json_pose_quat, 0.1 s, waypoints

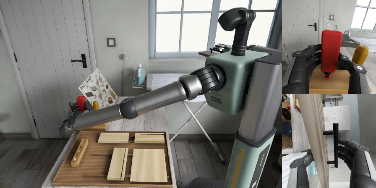R 375 -345 394, 26 96 -2, 1 2 100, 47, tips 0 -34 145, 23 31 146, 0 31 146, -23 31 146. L 644 612 161, 77 -64 0, -64 -77 1, 36, tips 0 29 145, 23 -25 147, 0 -25 147, -23 -26 146. Base. Camera -403 938 725, 73 -54 -42, -61 -80 -2
{"right": {"position": [0.375, -0.345, 0.394], "rotation": [0.093, 0.096, 0.707, 0.694], "gripper": 0.047, "thumb": [0.000, -0.034, 0.145], "index": [0.023, 0.031, 0.146], "middle": [0.000, 0.031, 0.146], "ring": [-0.023, 0.031, 0.146]}, "left": {"position": [0.644, 0.612, 0.161], "rotation": [0.246, 0.665, -0.237, 0.664], "gripper": 0.036, "thumb": [0.000, 0.029, 0.145], "index": [0.023, -0.025, 0.147], "middle": [0.000, -0.025, 0.147], "ring": [-0.023, -0.026, 0.146]}, "base": [0.000, 0.000, 0.000]}

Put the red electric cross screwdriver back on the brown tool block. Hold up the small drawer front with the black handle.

{"right": {"position": [0.375, -0.345, 0.396], "gripper": 0.033, "thumb": [0.000, 0.003, 0.130], "index": [0.023, 0.010, 0.141], "middle": [0.000, 0.009, 0.140], "ring": [-0.023, 0.011, 0.141]}, "left": {"position": [0.644, 0.611, 0.161], "rotation": [0.247, 0.666, -0.237, 0.663], "gripper": 0.044, "thumb": [0.000, 0.033, 0.145], "index": [0.023, -0.030, 0.147], "middle": [0.000, -0.030, 0.147], "ring": [-0.023, -0.030, 0.147]}}
